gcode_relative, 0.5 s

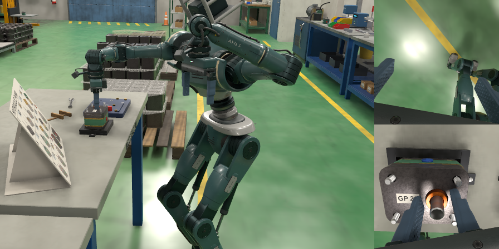R 475 -198 104, 0 0 -100, -26 -96 0, 37. L 351 438 294, 0 1 -100, 12 -99 -1, 110. Base. Camera 970 1476 623, -46 -82 -33, -88 48 3

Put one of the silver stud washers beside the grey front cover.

T1 G91 G1 X-1.4 Y-1.6 Z35.9
